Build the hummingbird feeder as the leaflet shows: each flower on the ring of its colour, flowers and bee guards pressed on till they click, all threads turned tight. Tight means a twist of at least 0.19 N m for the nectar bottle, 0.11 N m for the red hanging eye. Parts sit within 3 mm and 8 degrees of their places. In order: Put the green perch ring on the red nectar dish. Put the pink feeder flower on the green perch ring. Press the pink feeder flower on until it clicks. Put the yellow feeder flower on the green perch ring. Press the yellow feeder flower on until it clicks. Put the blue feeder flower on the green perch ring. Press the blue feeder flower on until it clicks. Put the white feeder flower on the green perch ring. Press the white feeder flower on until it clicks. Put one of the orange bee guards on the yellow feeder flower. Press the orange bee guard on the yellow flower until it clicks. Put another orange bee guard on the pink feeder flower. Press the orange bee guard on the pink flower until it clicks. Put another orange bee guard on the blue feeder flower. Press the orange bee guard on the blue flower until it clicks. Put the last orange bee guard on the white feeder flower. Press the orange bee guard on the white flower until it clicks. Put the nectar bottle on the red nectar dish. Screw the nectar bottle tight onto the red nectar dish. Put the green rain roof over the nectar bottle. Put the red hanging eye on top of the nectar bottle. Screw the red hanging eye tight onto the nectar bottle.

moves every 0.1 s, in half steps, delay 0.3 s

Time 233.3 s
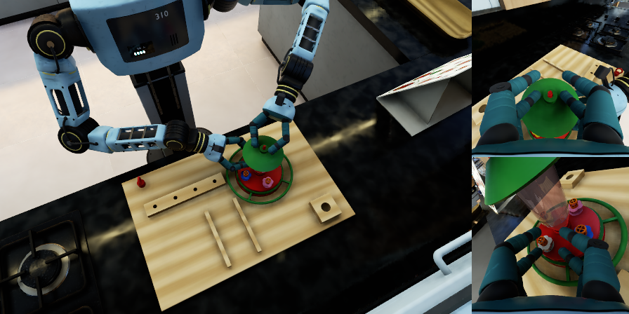C563 R508701354590543490470545416025t519479631i519521631m481521631r481479631e384689367 L520669346461542418410500544035t518526631i519476631m481475631r481526631e560637464

L498478500
L498460500
L498462500
hold
hold
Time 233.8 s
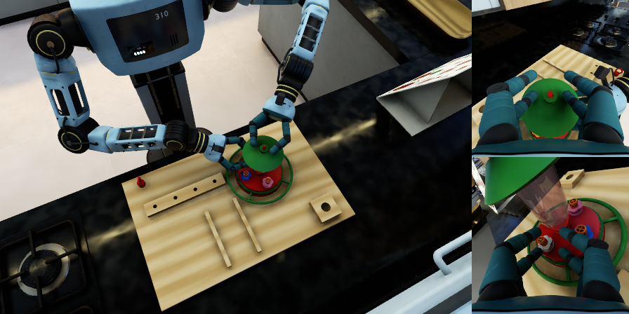C563 R508701354590543490470545416025t519479631i519521631m481521631r481479631e384689367 L520668346461542418410500544039t518528631i519473631m481471631r481528631e560636464

hold
hold
R484486500 L473482506503506496500
R470462498500498502500 L446464513505512495500
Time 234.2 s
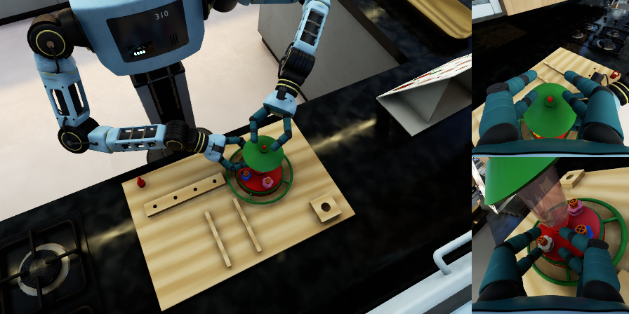C563 R508701354590543490470545416025t519479631i519521631m481521631r481479631e384689367 L520663346461542418410500544039t518528631i519473631m481471631r481528631e560635464

R445440487495492507500m500517502 L415450521507518491500e505492478
R425430476490482513500m500502500e445454440 L391446528508524487500e506492467
R406430465485472518500m500488499e433432425 L379446532510526485500
R397432456481466524500m500485498 L374450534510528485500
R396432448478464525500m500487498 L375454532512528485500
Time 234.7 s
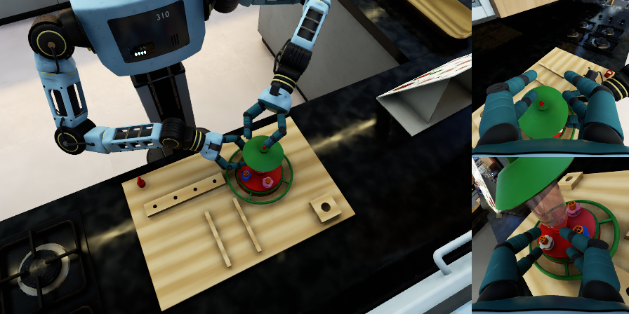C563 R505697353589545491470544415025t519479631i519521631m481536633r481479631e381688365 L514659347458545421412501548039t518528631i519473631m481471631r481528631e561635463

R401432442478464525500 L373460528512530485500
R407432437480464526500 L370474521512532483500
R418432431480462526500 L367492515512534483500
R430432420480462528500 L368516503513536481500
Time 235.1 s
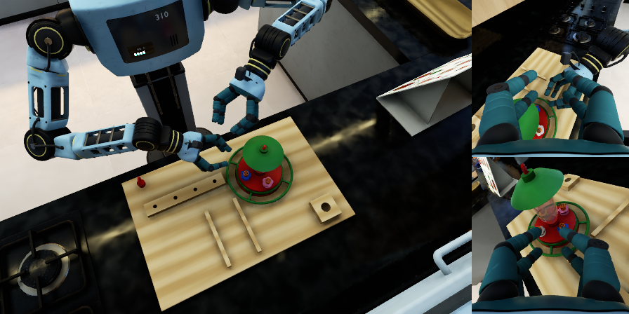C563 R489686347584555500479532407025t519479631i519521631m481525632r481479631e369676353 L493651353451553431421505561039t518528631i519473631m481471631r481528631e562634454

R443430412478462527500 L376538492512536483500
R456430403478464527500 L386562481512534483500e446510372
R467430397478464525500 L396578474512532485500
R476430392478464525500 L407590470512530485500
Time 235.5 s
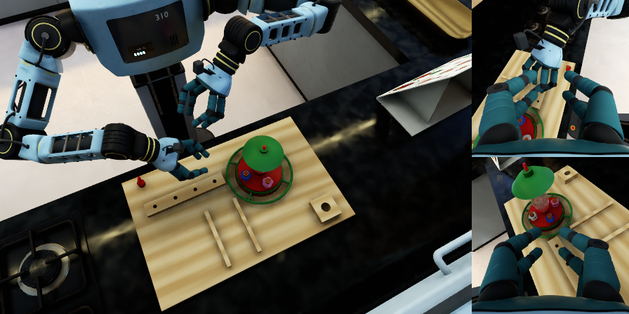C563 R475676336574567509495519402025t519479631i519521631m481521631r481479631e363662345 L472649355445563445434507575039t518528631i519473631m481471631r481528631e559635432

R480434390478464525500 L414596466510528485500
R485442403481468524500 L416598465510528485500
R488452422483474520500 L416600465510528485500
R492468451488482513500 L416600465510528487500
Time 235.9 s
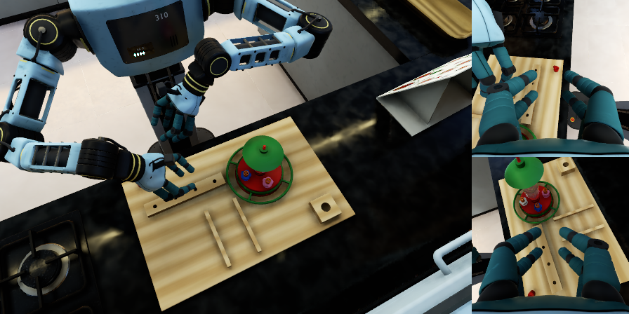C563 R468666319561578514513507401025t519479631i519521631m481521631r481479631e370652338 L454660351442572461450507586039t518528631i519473631m481471631r481528631e550637412

R495480473 L416600465508526487500
L418600463508526487500
R498496498498500502500 L422598463508526487500
L435586471508522489500
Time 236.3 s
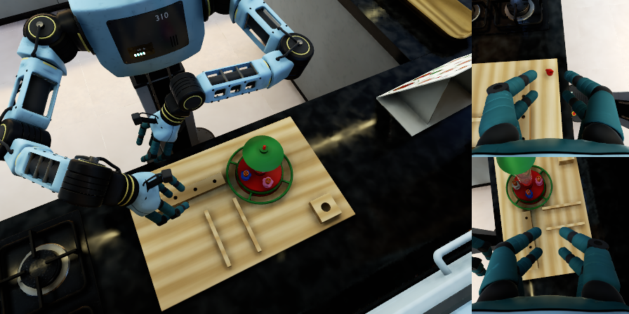C563 R466658304549586516529501404025t519479631i519521631m481521631r481479631e380642334 L440677345443579476465504594039t518528631i519473631m481471631r481528631e536642398

L454570480505516493500
L475546489
L489528494
L498512498498500500500
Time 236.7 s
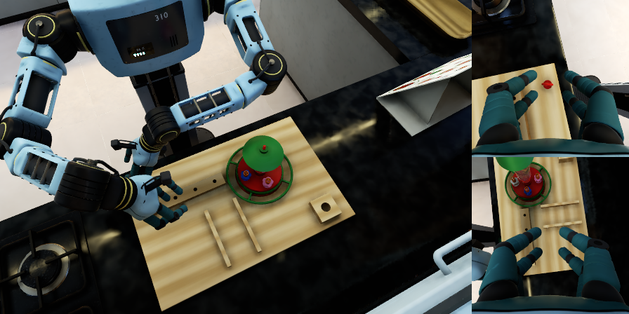C563 R465657302548586516530500405025t519479631i519521631m481521631r481479631e382641334 L426693340447584489480501598039t518528631i519473631m481471631r481528631e519647389

L500506500
hold
hold
hold
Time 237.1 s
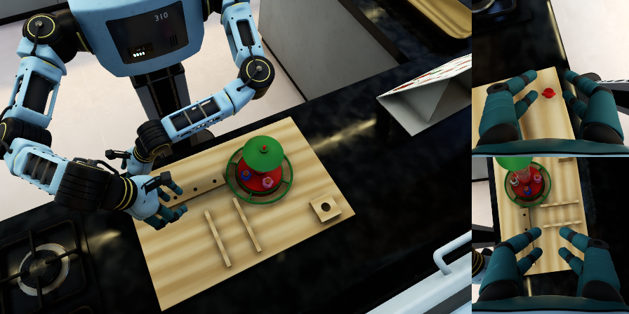C563 R466657302548587515530500405025t519479631i519521631m481521631r481479631e382641334 L423699338448585492484500599039t518528631i519473631m481471631r481528631e513649388

hold
R501498504
hold
R503498504 L501498504
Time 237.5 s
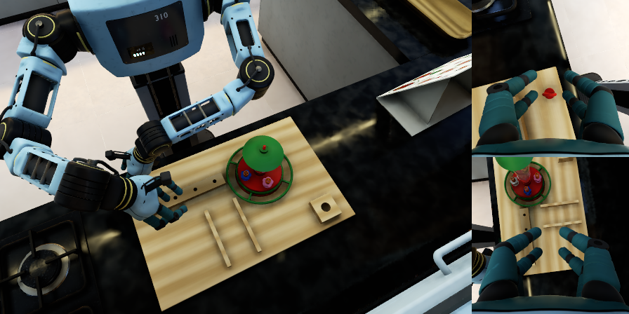C563 R465657302548587515530500405025t519479631i519521631m481521631r481479631e382641334 L423700338448585492484500599039t518528631i519473631m481471631r481528631e513649388

R503496506 L503498506
hold
R503498504 L503498504
hold
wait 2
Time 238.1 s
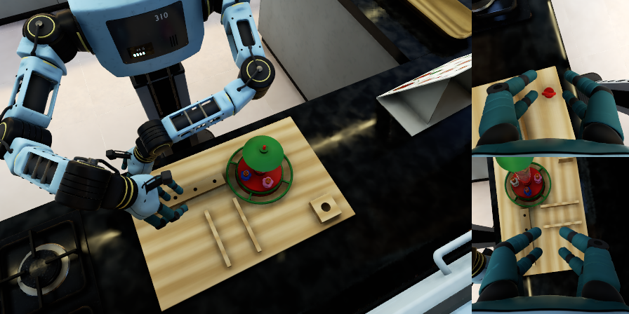C563 R466656303548587515530500405025t519479631i519521631m481521631r481479631e382641334 L423700338448585491484500599039t518528631i519473631m481471631r481528631e514649388

L502518502
L502540502
L502554500
L502554500
L502540500
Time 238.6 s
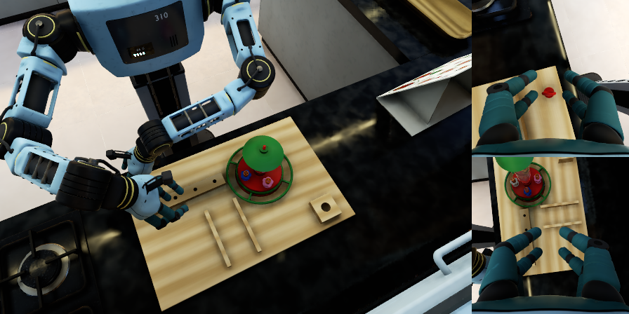C563 R466657303548587515530500405025t519479631i519521631m481521631r481479631e382641333 L423700338448585492484500599039t518528631i519473631m481471631r481528631e514650388

hold
L502508502
hold
hold
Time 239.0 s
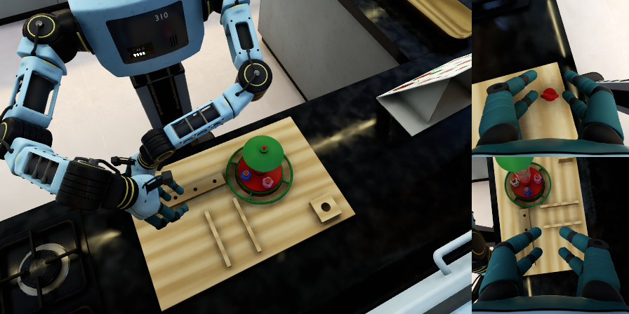C563 R466657303548587515530500405025t519479631i519521631m481521631r481479631e382641333 L423709338448585492484500599039t518528631i519473631m481471631r481528631e512653389

hold
L501502504t500488500i500512500m500511500r500488500
R502494502500502500500 L501504504
R511474489501514496500 L501504504t500489500i500511500m500511500r500488500
R522452475503526492500 Lm500504500r500494500
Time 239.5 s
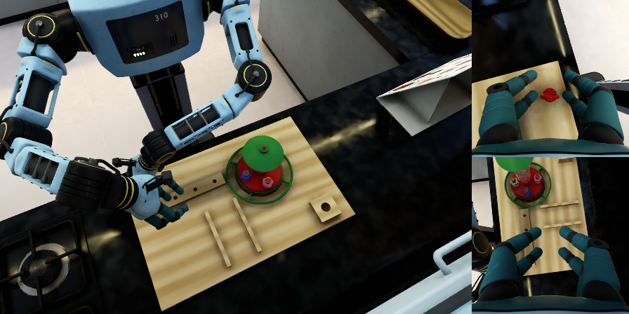C563 R466657303548587515530500405025t519479631i519521631m481521631r481479631e382641333 L423710337448585492484500599039t518528631i519473631m481471631r481528631e512654389

R531434462504538488500 Lt500499500i500502499m500501500r500498499
R534424454504542486500 Lt500497499i500506498m500506498r500493497
R537418452504546486500 Lt500494497i500510496m500511496r500488495
R537416450504548486500 Lt500494497i500511496m500513496r500487495
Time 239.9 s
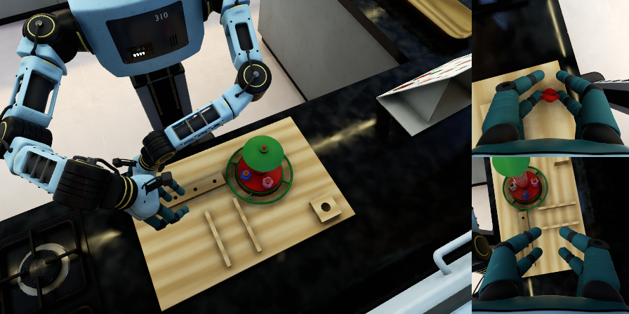C563 R467653301550586513524501403025t519479631i519521631m481521631r481479631e383639333 L423710338448585491484500599015t518515631i519484631m481480631r481518632e512654389

R539416453506548487500 Lr500487495
R539416451504548484500 L504496503i500504498m500512496
R539418453504548484500 L516478504500492500500i500501499
R536422454504548484500 L529458506500482500500
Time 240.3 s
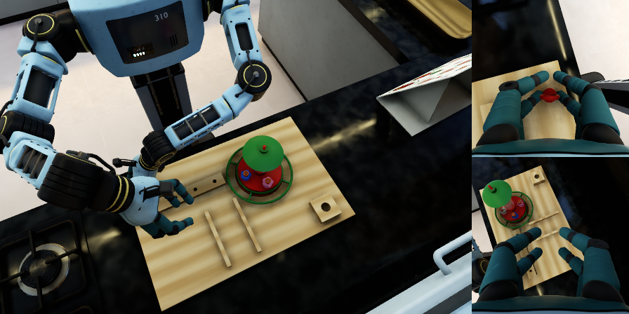C563 R472643293557582504503502400025t519479631i519521631m481521631r481479631e389633333 L423711338448585492484500599005t518511629i519491629m481481631r481517631e512654389

R533432462504548486500 L551448509500470500500
R530442472504548486500 L569450511500460500500
R523458481504548486500 L579456511500454500500
R516474488504544484500 L583458511500452500500
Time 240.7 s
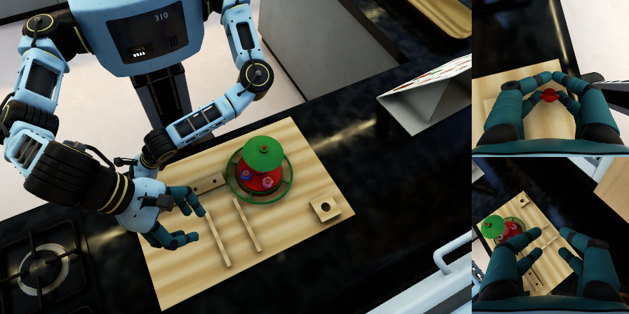C563 R479628283563577489474508404025t519479631i519521631m481521631r481479631e395624333 L425708338449585490480500598000t518509628i519495627m481481631r481517631e515653389

R508496499510524483500 L583458511500450500500
R498520512517502482500 L583458511500450500500
R486554530523482481500 L582458509500450500500
R474582547523472481500 L582458509502450500500
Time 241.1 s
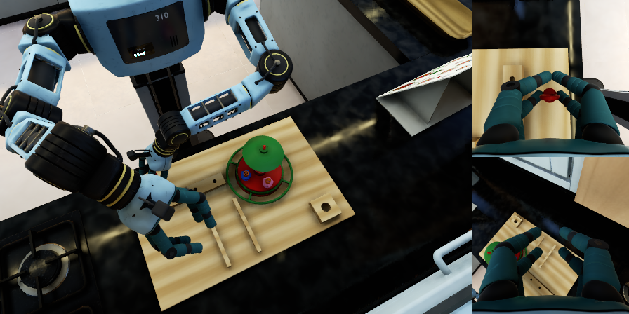C563 R484620278564573474450513414025t519479631i519521631m481521631r481479631e398620334 L437700339453585477457501590000t518509628i519495627m481481631r481517631e527648394

R464602560523470481500e436608498 L582458509502450500500
R461612567522470483500 L584458509502450500500
R460616571522470483500 L584458509500450498500
R460618573522470483500 L584460509500450498500
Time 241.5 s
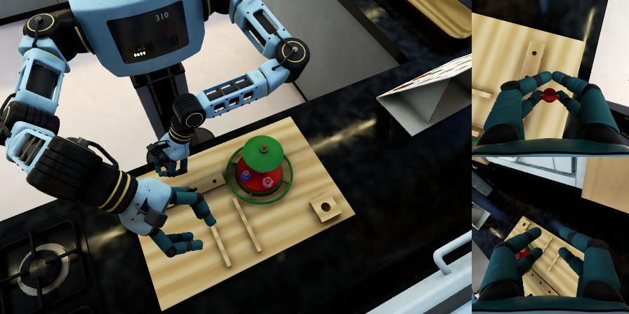C563 R483624281570569481453525415025t519479631i519521631m481521631r481479631e393628333 L450694340460585466436501577000t518509628i519495627m481481631r481517631e538645400

R462618574522470483500 L584460509500450498500
R464618576522470483500 L584460509500450500500
R473616579522468483500 L584458509500450500500
R486612587522470483500 L584458509500450500500
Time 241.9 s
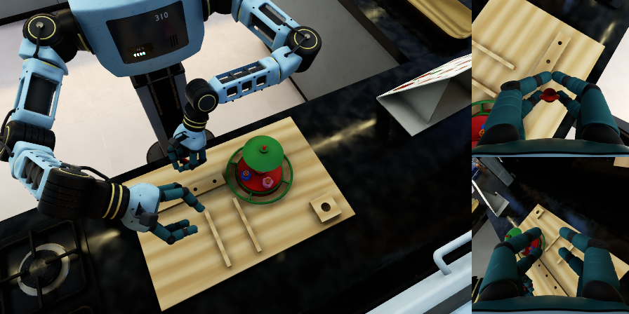C563 R477645293579561504472541413025t519479631i519521631m481521631r481479631e381646335 L465687341472585455415500553000t518509628i519495627m481481631r481517631e545641407

R505604596516480486500 L584458509502448498500
R523596602508494489500 L584458507502448498500
R540584608499508492500 L584458507502448498500
R554572612493518495500 L584458509500450498500
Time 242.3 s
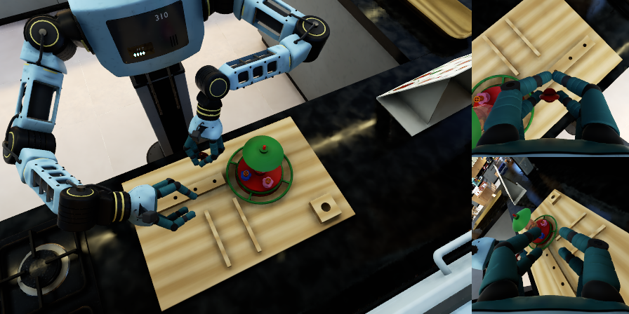C563 R472664306582551524491553416025t519479631i519521631m481521631r481479631e373660341 L479680342485585449404500527000t518509628i519495627m481481631r481517631e550638413

R568558614489524494500e488548543 L584458509500450498500
R578548613489526494500e507546537 L584458509500450498500
R584540612489528494500e527550538 L584460507500448498500
R584538610489528494500e545556544 L584458505500448498500
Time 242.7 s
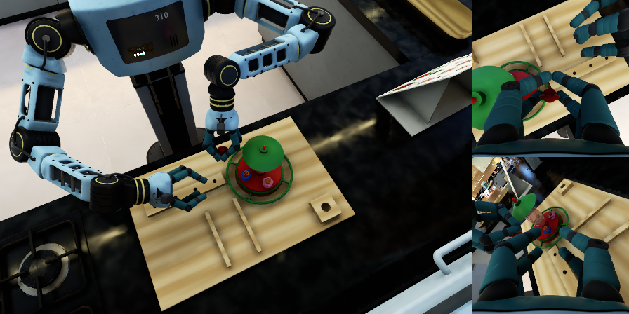C563 R478679322585547524493555417025t519479631i519521631m481521631r481479631e367670349 L493673343500585448400499499000t518509628i519495627m481481631r481517631e554635418

R584536610487526494500e559564556 L584458505500448498500
R579534603487524494500e567568569 L580460507500450500500
R566532579490520497500 L566476507500458500500
R549530553492516497500 L550492505500466498500
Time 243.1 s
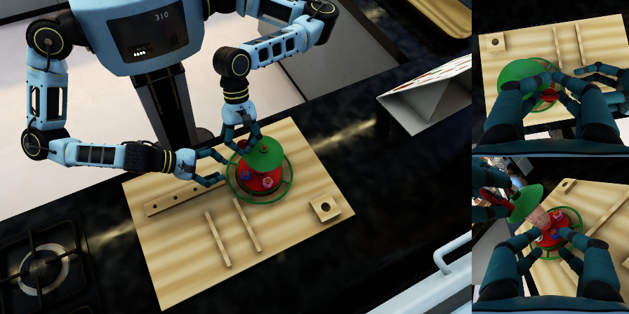C563 R491687340588546507481550415025t519479631i519521631m481521631r481479631e370678355 L508667344515585450404500471000t518509628i519495627m481481631r481517631e556632421

R531524526 L530500502500478498500
R517518512 L516502500
L506502501
R501504504
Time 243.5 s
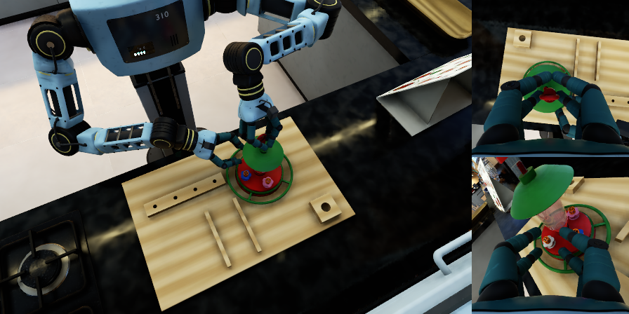C563 R503693353590544494472545415025t519479631i519521631m481521631r481479631e380688366 L520662345527585455415499448000t518509628i519495627m481481631r481517631e557630423

hold
hold
hold
hold
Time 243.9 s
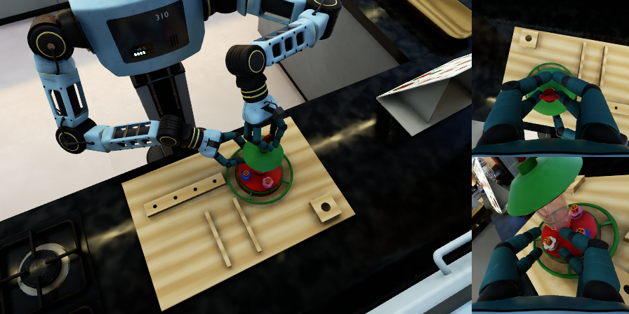C563 R505695355590544492471545416025t519479631i519521631m481521631r481479631e382689368 L522663344530585457418500443000t518509628i519495627m481481631r481517631e557630424

hold
hold
R496500499 L496498501
R494500497 L494498501
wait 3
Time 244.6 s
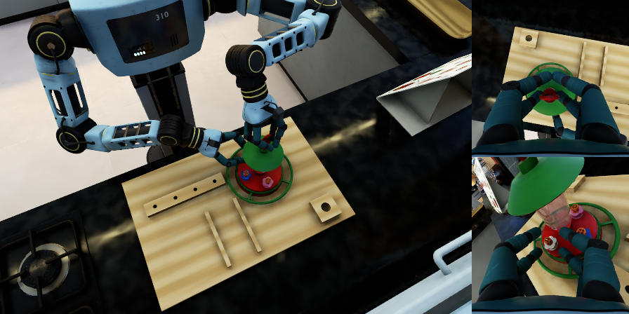C563 R505695355590544492471545416025t519479631i519521631m481521631r481479631e382689368 L522663345530585457417500444000t518509628i519495627m481481631r481517631e557630424

hold
L498502498
L497506496
L497514496
L496522497
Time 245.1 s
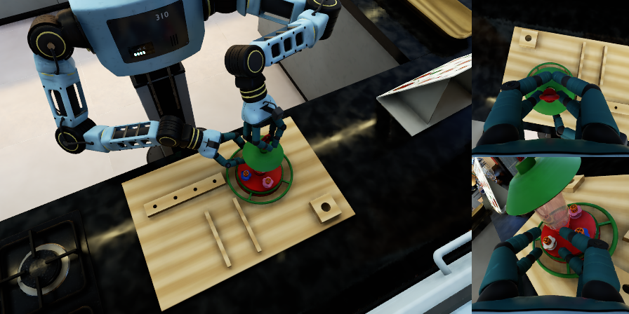C563 R505695354590544492471545416025t519479631i519521631m481521631r481479631e382689368 L522663344530585457417500444000t518509628i519495627m481481631r481517631e556630423

hold
L498512502
hold
hold
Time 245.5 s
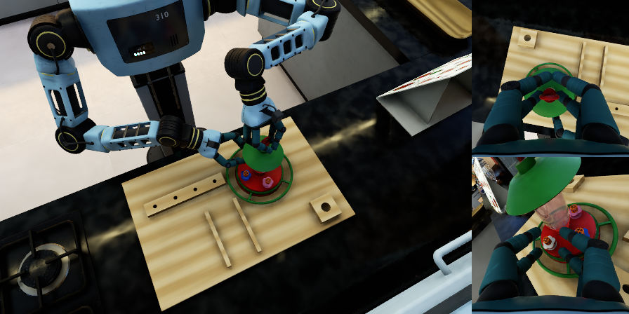C563 R505695354590544492471545416025t519479631i519521631m481521631r481479631e382689368 L522665343530585457418500443000t518509628i519495627m481481631r481517631e556631423

hold
Lr500488496
Lt500505501i500495501m500507497r500494497
Lt500514503i500484504m500497500r500505500
